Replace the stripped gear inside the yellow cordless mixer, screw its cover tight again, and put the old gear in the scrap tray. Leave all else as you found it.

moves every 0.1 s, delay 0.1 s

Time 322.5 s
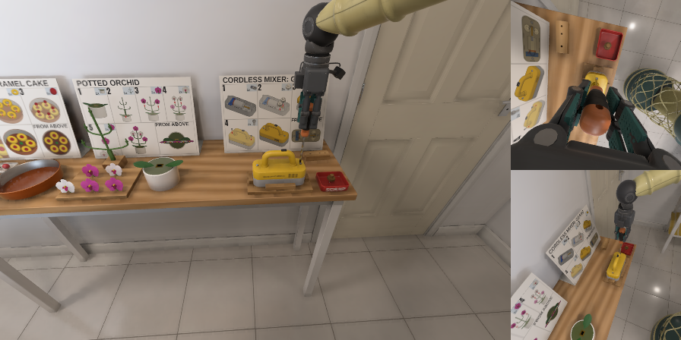C537 R541568400501600500473501404030e589475296

R500496501501530501500
R501490501501502501500
R502491500500472500500e520508503
R501496500500450499500e533518510
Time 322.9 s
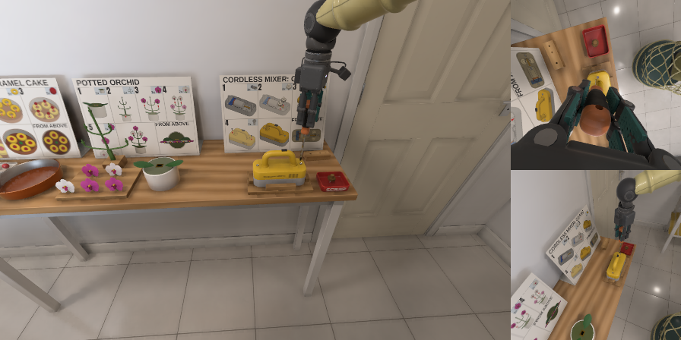C537 R541565400501600501466501406030e588473295

R500500502500441499500e536523514
R499500501500441499500
R498499500500441499500e530524513
R497500500500440499500
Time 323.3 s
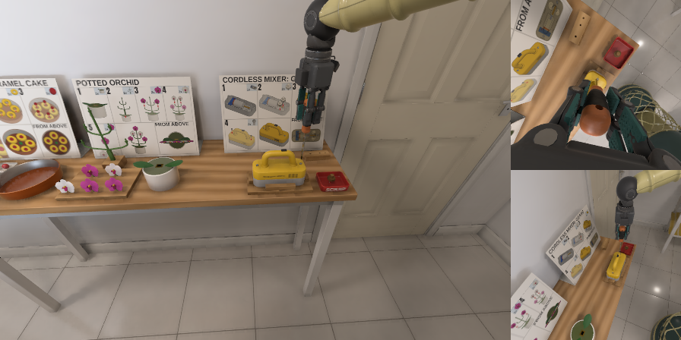C537 R541565400501600501551501414030e602483300

R499501501500441500500e525525514
R499500500500442500500e523525513
R498499498500443499500e520524512
R498500498500443499500
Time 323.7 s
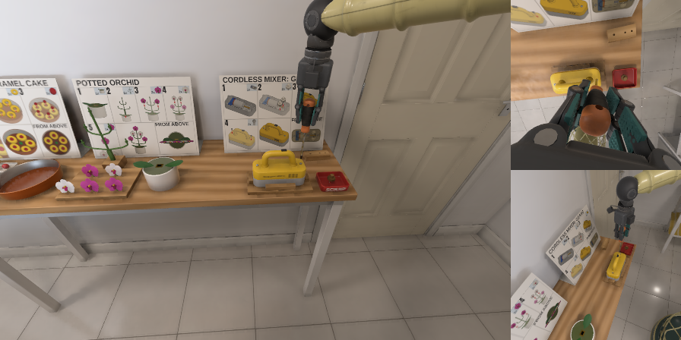C537 R540565400501600501599500484030e612493305

R498501499500444499500e515522511
R499501499500445499500
R500500499500446499500e513521510
R499499498500446499500
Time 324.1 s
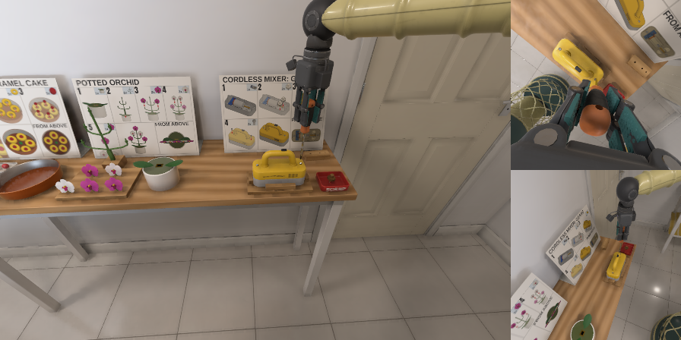C538 R540565400501600501578499562030e618502309

R499500498500446499500e511520509
R499500498500445500500
R501500498500446500500e510520508
R501500498500446499500
